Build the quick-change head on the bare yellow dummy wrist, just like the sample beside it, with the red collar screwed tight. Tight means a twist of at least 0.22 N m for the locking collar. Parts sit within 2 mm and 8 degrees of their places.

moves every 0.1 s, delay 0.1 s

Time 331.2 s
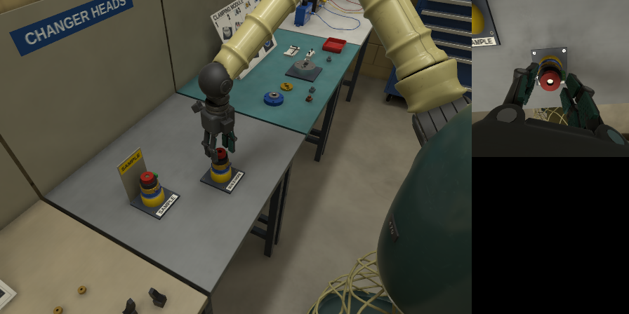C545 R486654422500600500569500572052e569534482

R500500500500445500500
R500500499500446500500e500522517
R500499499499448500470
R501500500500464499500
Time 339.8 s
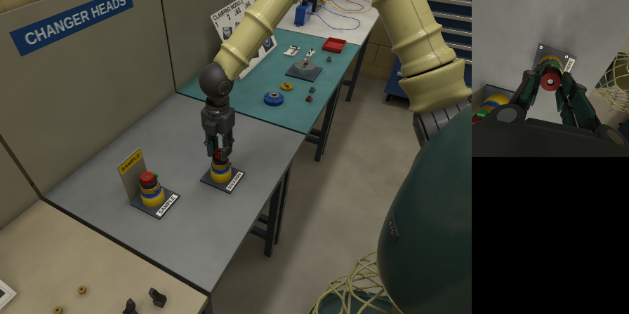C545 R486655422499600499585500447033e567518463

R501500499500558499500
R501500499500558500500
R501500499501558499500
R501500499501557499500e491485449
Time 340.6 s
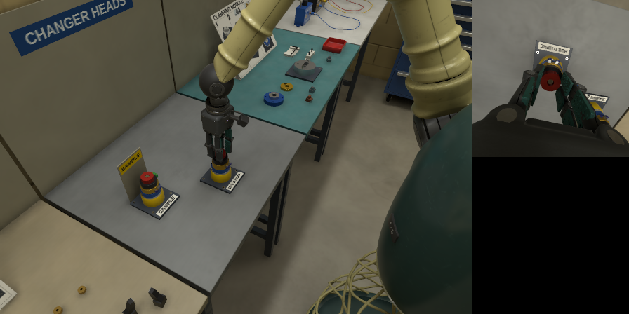C545 R486655422499600499435499424033e561503422

R501500499501557499500e490499451
R501500499501557499500
R501500499501557499500
R501500499501557499500
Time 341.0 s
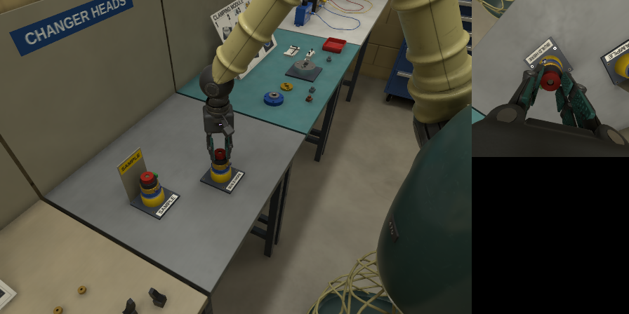C545 R486655422499600500400499499033e557502402

R501500499501540499500
R501500499500517499500
R500500498
hold
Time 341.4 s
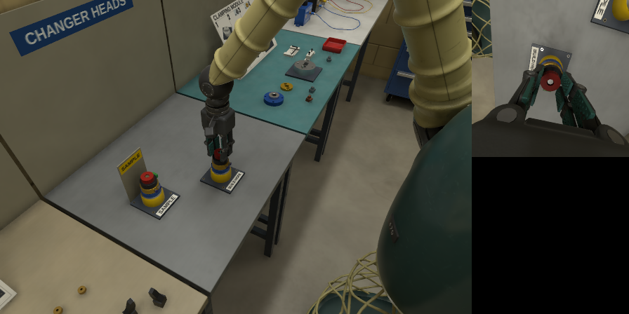C545 R486655422500600501416499554033e554504387

R500500498500499499519
hold
R500500499500497500500
R501500501499481500500
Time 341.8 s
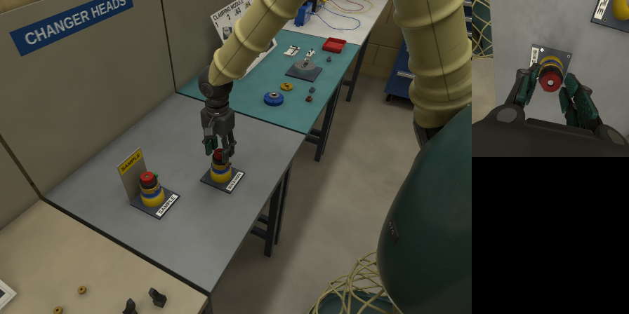C545 R486655421500600501416500554052e553504386

R501500501499459500500
R500500501500446500500e510494548
R500500500500443500500
R500499499499443500500
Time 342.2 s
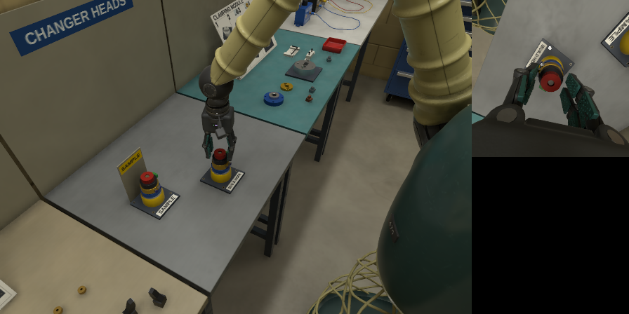C545 R486655422500600501400500506052e556502399

R500499499499443500500
R500500500500443500500
R500500500500444500500
R500500500500444500500e509510552
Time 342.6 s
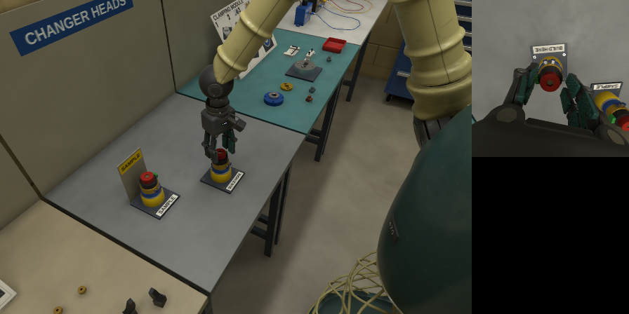C545 R486655422500600500430500428052e560502420

R500500500499443500500
R500500500499443500500
R500500500500444500500
R500500499500444500500
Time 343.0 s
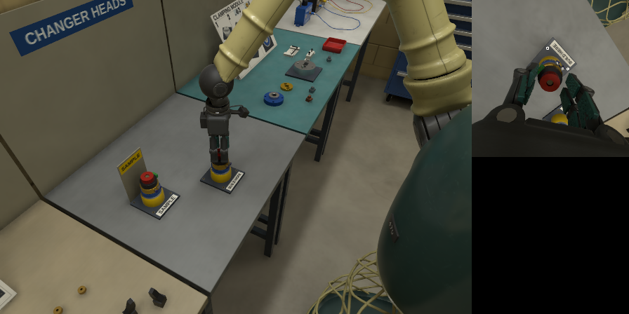C545 R486655422500600499508500400052e564508442

R500500499500443500500e506524549
R500500500499443500500
R500500500499444500500
R500500499500444500500
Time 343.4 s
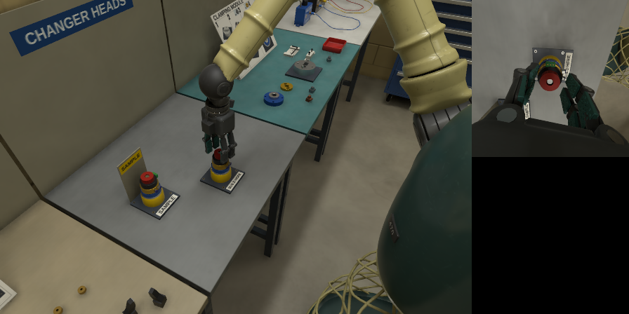C545 R486655422500600500580500440052e566518462

R500500498500443500500e503529537
R501500499500443500500
R500500501499443500500
R500500500499444500500e502528527
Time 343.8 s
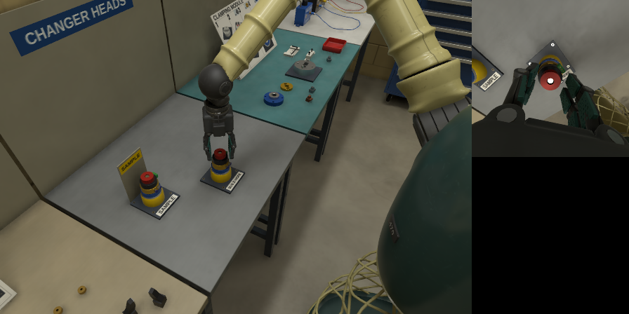C545 R486655421500600500599500510052e568529477

R500500499500445500500
R500500499500446500500e500524520
R500500499500446500500
R500500500500446500500
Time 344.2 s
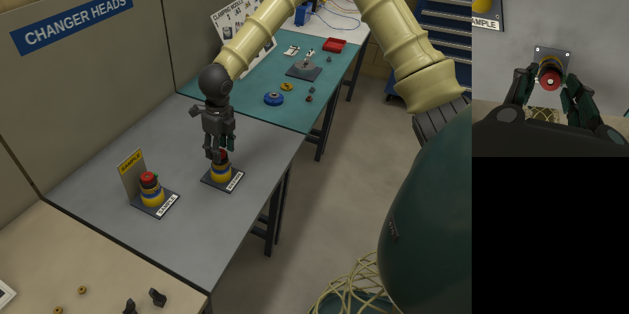C545 R486655422500600500559500580052e568540488

R500500499500446500500e501521515
R500499499499456500470
R501500499499477499500
R500500499
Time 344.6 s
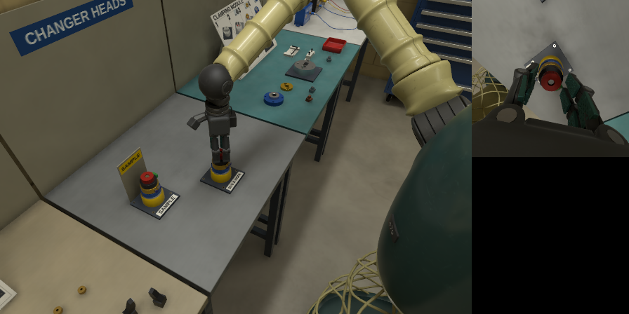C545 R486655422500600500479500598046e569549494

hold
hold
hold
R500500498500523500500
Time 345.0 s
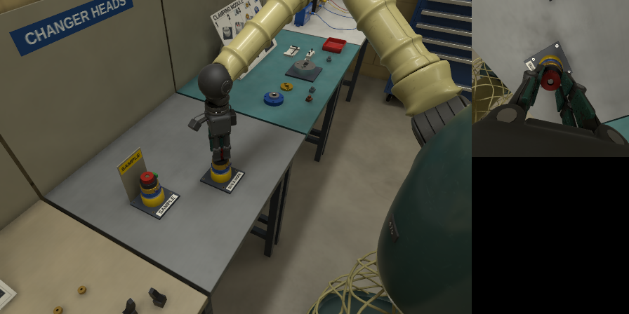C545 R486655422501600500473500596032e569549494

R500500498500545501500e500484489
R500500498501554500500
R500500498501555500500e499480485
R500500498500556500500
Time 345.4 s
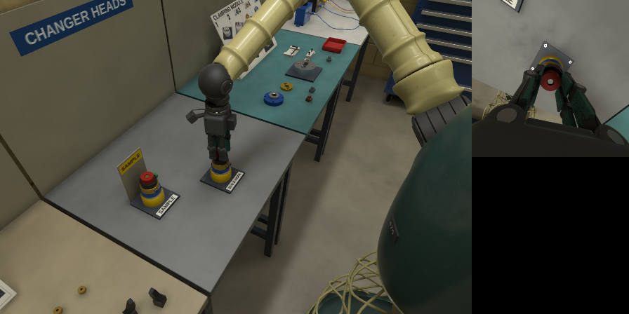C545 R486655422501600500524500597032e568544490

R500500498500556500500
R500500498501557500500e498475477
R500500498501557500500
R500500499500558500500
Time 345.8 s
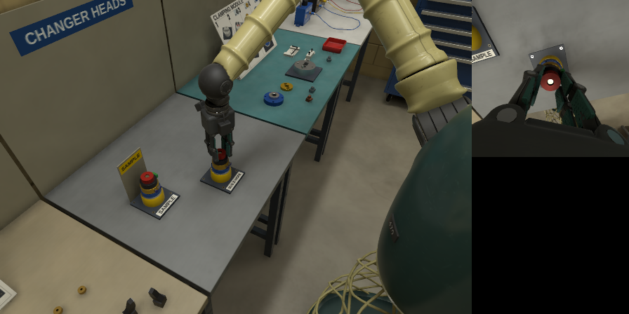C545 R486655422500600500592500539032e568534482

R500500499500558500500
R501501499501558499500e495471464
R501501499501558499500
R501501499501558499500
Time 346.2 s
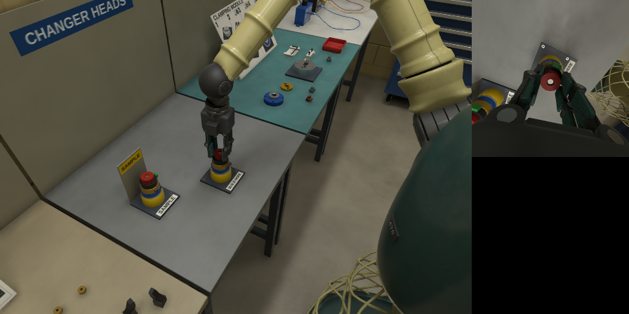C545 R486655422500600499590500456032e567522469

R501501499501557499500e494474455
R501501499501557499500
R501501499501558500500
R501501499501558500500
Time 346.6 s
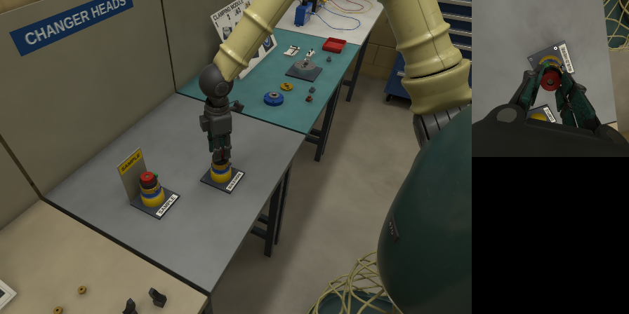C545 R486655422499600499526499403032e565511451

R501501499501558499500e491484449
R501501499501557499500
R501501498501557499500
R501501498501558499500
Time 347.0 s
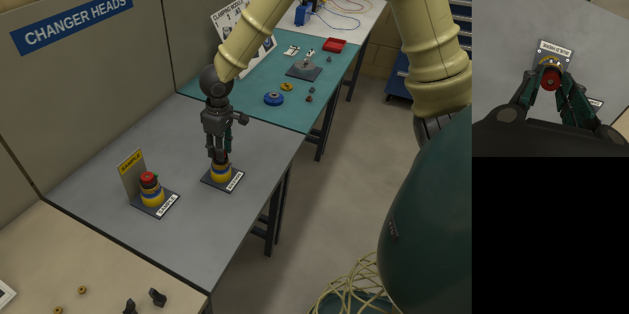C545 R486655422499600499444499417032e562504430

R501501499501558499500e490495448
R501501498501557499500
R501501498501557499500
R501501498501557499500e488503448
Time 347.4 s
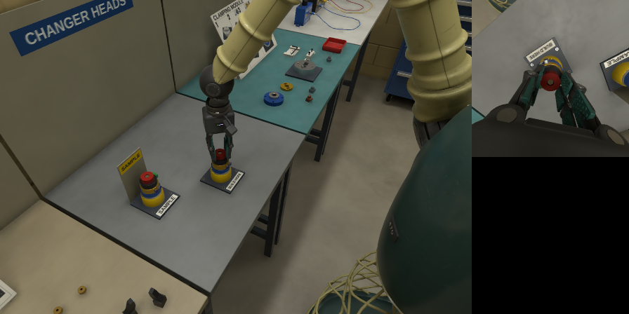C545 R486655422499600500401499488032e558502409

R501501498501557499500
R500501498501541499500
R500500498501518499500
hold
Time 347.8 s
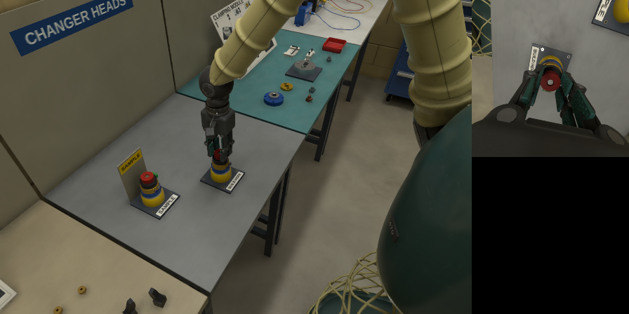C545 R486655422500600501415499553032e554504390

hold
R500500498499498500520
R500500498499493500500
R501500500500474500500
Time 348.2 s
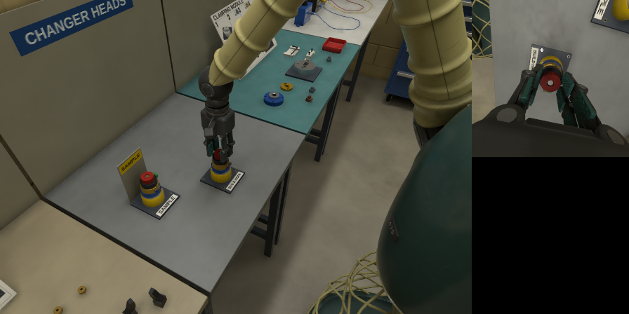C545 R486655421500600500415500552046e554504388

R501500501500454500500e508495540
R501500501500445500500
R500500501499443500500
R500500499500443499500e509501551
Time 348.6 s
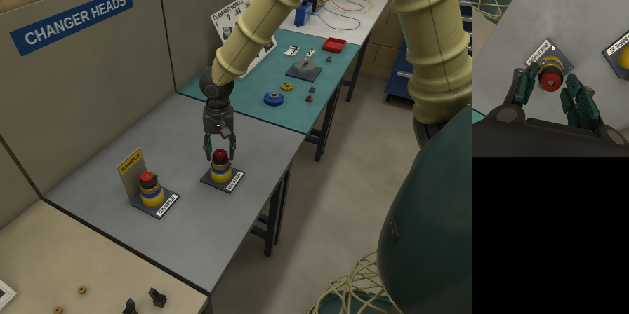C545 R486655422499600501401499489052e556502402

R500500499500443500500
R500500500499443500500
R500500500499444500500
R500500499500444500500
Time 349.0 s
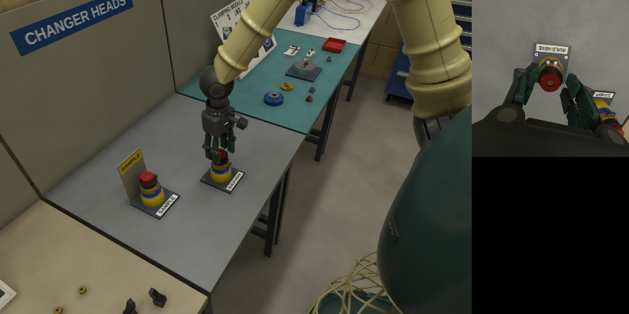C545 R486655422500600500444500417052e561503424

R500499499500443500500
R500499499500443500500
R500500500500444500500e507521552
R500501500499444500500
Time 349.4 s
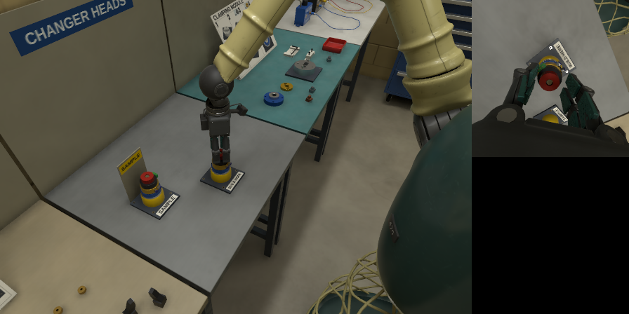C545 R486655422499600500525500403052e564509444

R500500500499443500500
R500500500500443500500
R500500499500444500500
R500500499500444500500e504530538
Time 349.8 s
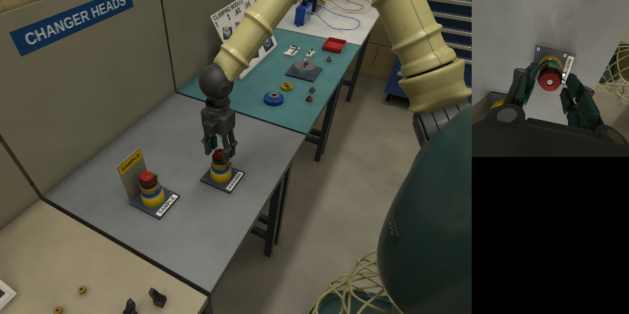C545 R486655422500600500589500454052e567519465

R500500500500443500500
R501500500499443500500
R500500499499443500500e501527528
R500500499500444500500
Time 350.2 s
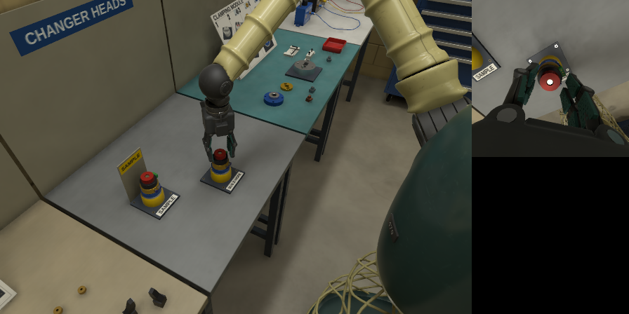C545 R486655422500600499593500537052e568532479

R500500499500446500500e500525521
R500500499500446500500
R500500500500446500500
R500500500500446500500e500521515
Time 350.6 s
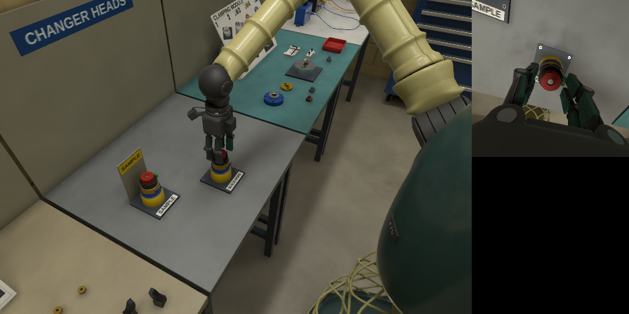C545 R486655422500600500537500593052e568542489

R500500499500446500470
R500500499499462500500
R500500499500484500500
hold
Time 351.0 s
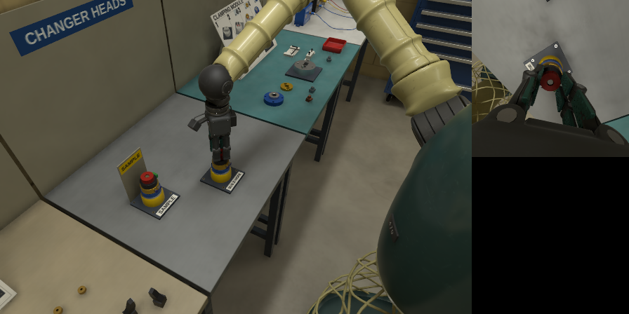C545 R486655422500600500474500597033e569549494

R500500498500500500500
hold
hold
R500500498500508500500
R500500498500518500500e499497498
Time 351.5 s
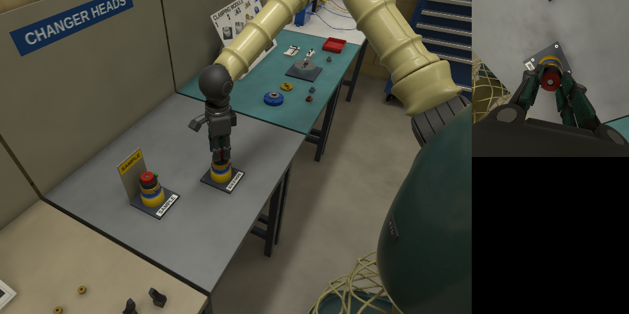C545 R486655422500600501473499596033e568549494

R500500498500532500500
R500500498500545500500
R500500498500553500500
R500500498500556500500e500481485
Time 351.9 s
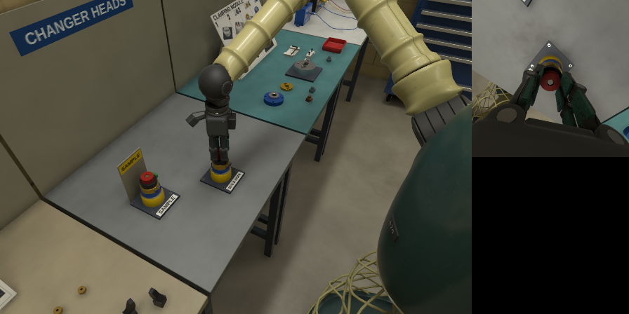C545 R486655422500600500516500599033e568545491

R500500498500556500500
R500500498500556500500
R500500498500557500500e498475477
R500500498500557500500
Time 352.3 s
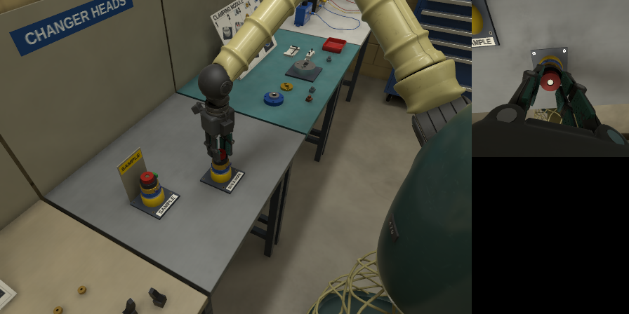C545 R486655422500600499583500556033e568536484

R500500498500556500500e498473472
R501500498501556500500
R501500498501556500500e496472464
R501500499501557499500
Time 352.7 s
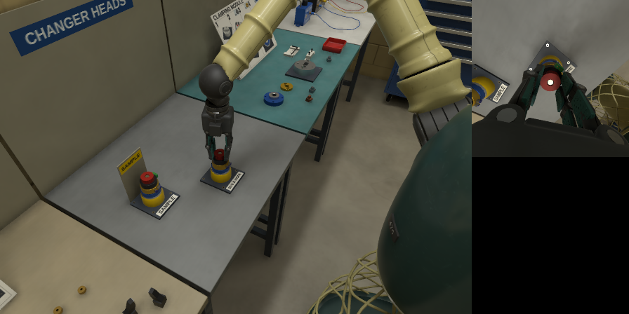C545 R486655422500600499597500476033e567525472

R501500499500557500500
R501500499501557500500e494474455
R501500499501556499500
R501500499501556499500
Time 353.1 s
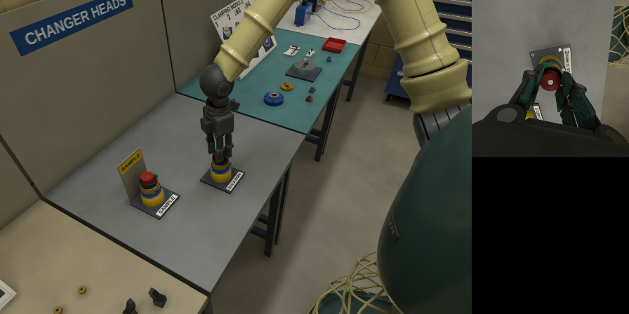C545 R486655422499600499547500412033e565514455

R501500499501556499500
R501500499501557499500
R501500499501557500500e492487449
R501500499501556500500
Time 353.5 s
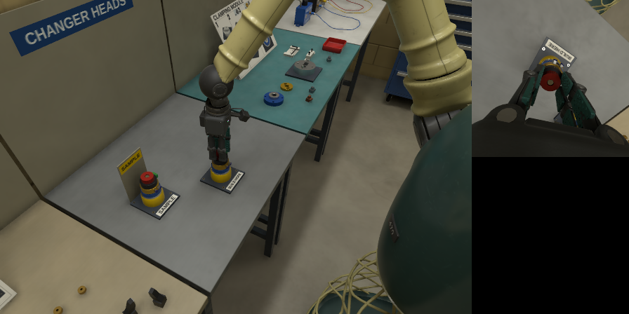C545 R486655422499600499467499406033e562506435

R501500499501556499500
R501500498501556499500
R501500499501555499500
R501500499501551499500
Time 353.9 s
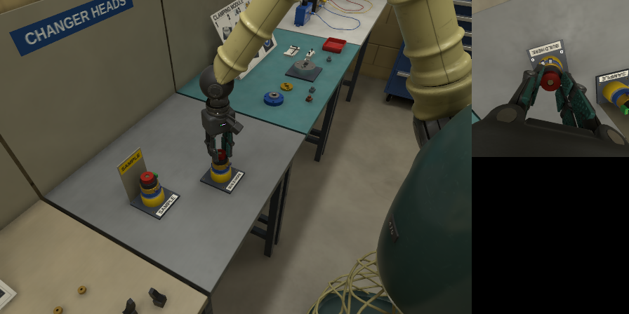C545 R486655422499600500408499460033e559502415

R501500499501539499500e492501465
R500500498501525499500
R500500499500513500500
hold
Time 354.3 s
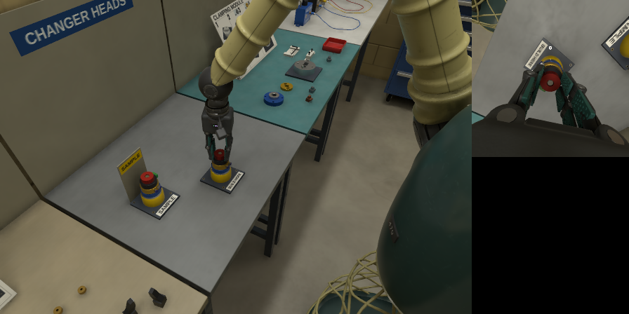C545 R486656422500600501401500516034e556502400

hold
R501500499500501500536
hold
R501499500500501500500
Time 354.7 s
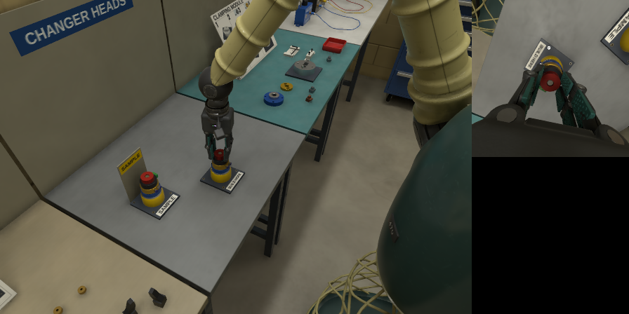C545 R486656422500600501402500519037e555502399

R500499500
R500499500
R500496500
R500490500
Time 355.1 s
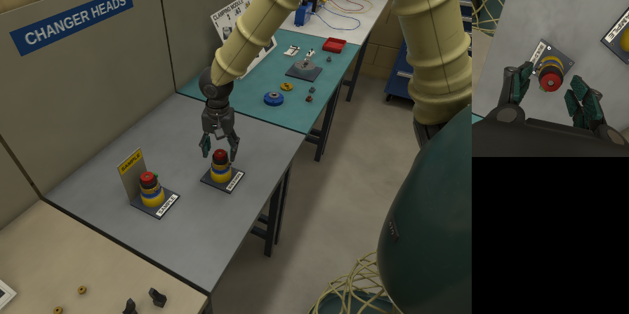C545 R486655422500600501402500520069e556502399

R502482499
R505474499
R511468498
R517465496
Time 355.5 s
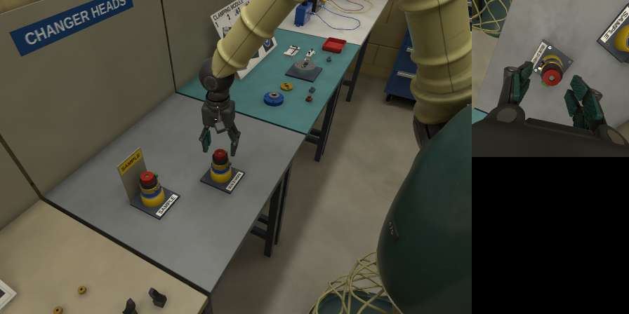C545 R487648422500600501402500520069e561499397

R522468495
R523473495e534486495
R517481496
R511489498
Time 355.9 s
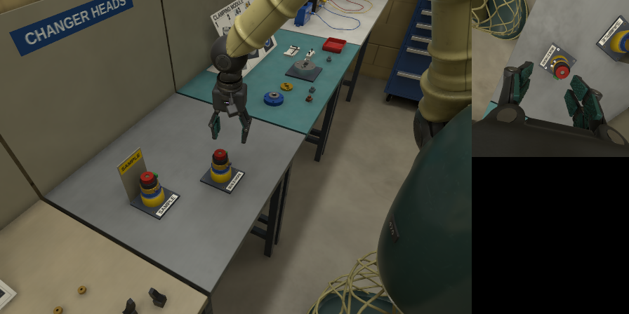C545 R495635420499600501402499520069e576492394

R505496499
hold
hold
hold
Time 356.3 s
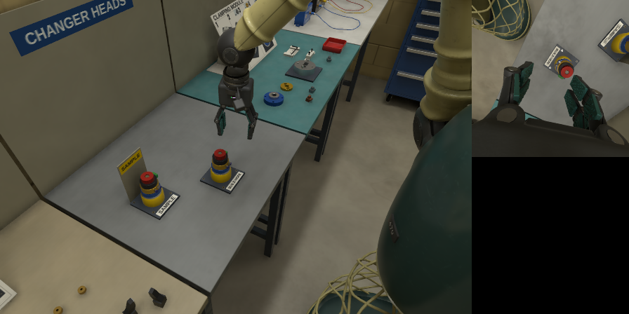C545 R498632419500600501402500520069e581490393

hold
hold
hold
hold
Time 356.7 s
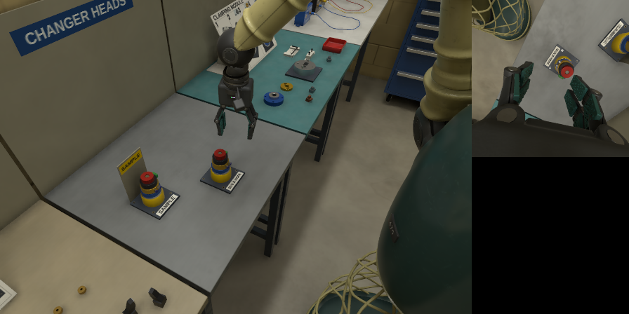C545 R498632419500600501402500520069e581490393

hold
hold
hold
hold
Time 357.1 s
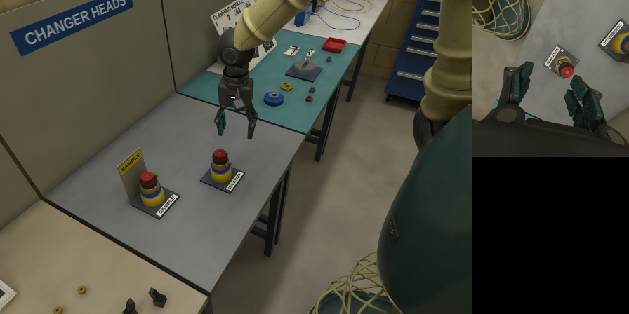C545 R498632419500600501402500520069e581490393

done
